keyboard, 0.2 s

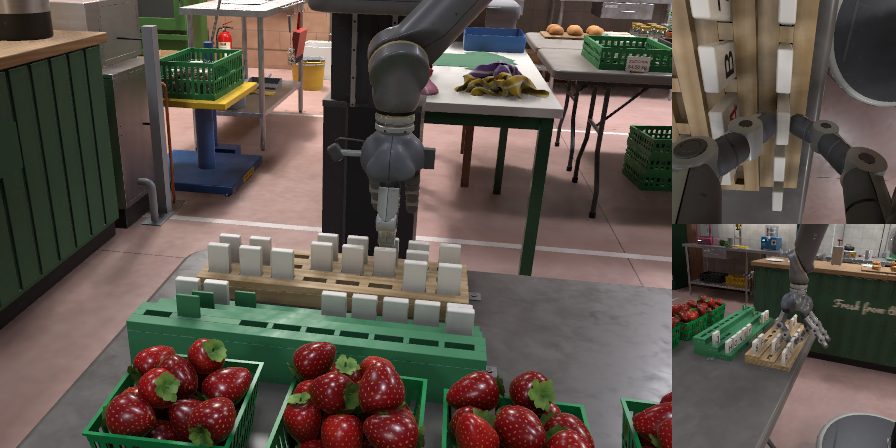R 93 434 993, 0 100 -2, 17 2 99, 9, tips 0 -18 176, 30 123 159, 0 14 178, -30 122 159. Base. Camera 500, 1 38 92, 100 -2 0

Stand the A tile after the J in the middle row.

> a1 r20 s1 x9 thumb 0 1 0 index 0 -3 2 ring 0 -4 3
